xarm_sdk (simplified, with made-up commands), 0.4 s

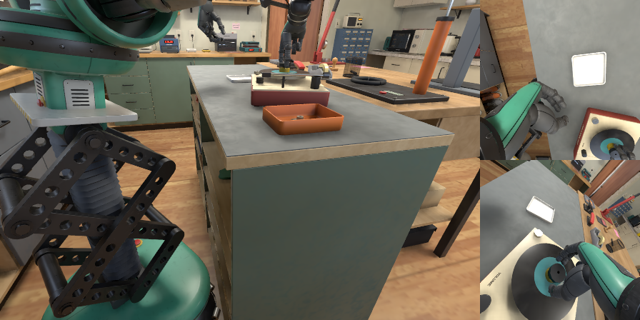R 599 -179 970, -1 0 -100, 74 67 -1, 51, tips 14 13 125, 24 80 125, 7 80 125, -10 40 66, -21 39 59. L 587 132 1050, 0 -82 -57, 0 -57 82, 14, tips 15 -32 125, 24 -61 125, 6 -61 125, -10 -40 66, -21 -39 60. Base. Camera -158 -677 1057, 65 60 -47, 69 -73 1
right.set_servo_cartesian([598.8, -179.0, 970.1, -179.6, -0.2, 131.9])
right.set_gripper_position(456)
right.move_thumb(14.5, 13.5, 124.5)
right.move_index(23.9, 79.7, 125.5)
right.move_middle(6.5, 80.3, 125.2)
right.move_ring(-9.9, 40.2, 65.8)
right.move_little(-21.4, 39.3, 59.3)
left.set_servo_cartesian([586.6, 132.4, 1050.2, 125.0, 0.1, 0.3])
left.set_gripper_position(126)
left.move_thumb(15.1, -31.9, 124.6)
left.move_index(23.6, -61.0, 125.2)
left.move_middle(6.2, -61.1, 125.1)
left.move_ring(-10.0, -40.4, 65.8)
left.move_little(-21.0, -39.4, 59.7)
base.move(0.0, 0.0, 0.0)

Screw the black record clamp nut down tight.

right.set_servo_cartesian([599.6, -179.4, 969.0, -179.8, -0.7, 180.0])
right.move_thumb(14.6, 12.7, 124.5)
right.move_index(23.9, 79.4, 125.5)
right.move_middle(6.5, 80.1, 125.2)
right.move_ring(-10.0, 40.3, 65.8)
right.move_little(-21.0, 39.1, 59.5)
left.set_servo_cartesian([586.7, 132.3, 1050.1, 125.0, 0.1, 0.3])
left.move_thumb(14.3, -31.3, 124.9)
left.move_middle(6.2, -60.9, 125.1)
left.move_ring(-10.0, -40.4, 64.9)
left.move_little(-20.7, -39.4, 59.8)
base.move(0.0, -0.1, 0.0)
